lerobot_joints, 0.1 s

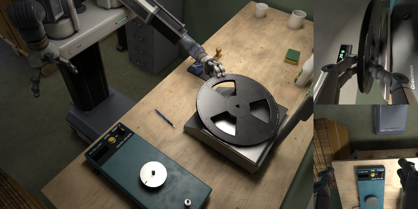R joints 37 115 34 0 -115 -127, 382 -417 311, 0 0 -100, 0 100 0, 126, tips 0 -75 146, 12 74 147, -12 74 147. L joints 7 64 148 126 -53 -133, 759 102 156, 82 -55 15, 13 -8 -99, 9, tips 0 8 142, 12 -18 148, -12 -18 148. Torso joints 708. Camera 1014 -648 897, -40 49 -78, 78 63 0
{"right_j1.pos": 36.7, "right_j2.pos": 114.6, "right_j3.pos": 34.2, "right_j4.pos": 0.0, "right_j5.pos": -114.6, "right_j6.pos": -126.7, "right_grip.pos": 100, "right_thumb_x.pos": 0.0, "right_thumb_y.pos": -74.9, "right_thumb_z.pos": 145.6, "right_index_x.pos": 11.5, "right_index_y.pos": 73.6, "right_index_z.pos": 146.7, "right_middle_x.pos": -11.5, "right_middle_y.pos": 73.6, "right_middle_z.pos": 146.7, "left_j1.pos": 7.4, "left_j2.pos": 64.2, "left_j3.pos": 147.8, "left_j4.pos": 125.6, "left_j5.pos": -52.6, "left_j6.pos": -132.6, "left_grip.pos": 8, "left_thumb_x.pos": 0.0, "left_thumb_y.pos": 8.4, "left_thumb_z.pos": 141.9, "left_index_x.pos": 11.5, "left_index_y.pos": -18.2, "left_index_z.pos": 147.8, "left_middle_x.pos": -11.5, "left_middle_y.pos": -18.1, "left_middle_z.pos": 147.8, "t1.pos": 707.5}

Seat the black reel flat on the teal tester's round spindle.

{"right_j1.pos": 36.8, "right_j2.pos": 114.6, "right_j3.pos": 34.1, "right_j4.pos": 0.0, "right_j5.pos": -114.6, "right_j6.pos": -126.8, "right_grip.pos": 100, "right_thumb_x.pos": 0.0, "right_thumb_y.pos": -74.9, "right_thumb_z.pos": 145.6, "right_index_x.pos": 11.5, "right_index_y.pos": 73.6, "right_index_z.pos": 146.8, "right_middle_x.pos": -11.5, "right_middle_y.pos": 73.6, "right_middle_z.pos": 146.8, "left_j1.pos": 4.6, "left_j2.pos": 63.6, "left_j3.pos": 149.4, "left_j4.pos": 130.7, "left_j5.pos": -55.0, "left_j6.pos": -136.5, "left_grip.pos": 0, "left_thumb_x.pos": 0.0, "left_thumb_y.pos": -6.3, "left_thumb_z.pos": 135.2, "left_index_x.pos": 11.5, "left_index_y.pos": 6.9, "left_index_z.pos": 135.7, "left_middle_x.pos": -11.5, "left_middle_y.pos": 6.1, "left_middle_z.pos": 135.6, "t1.pos": 707.6}
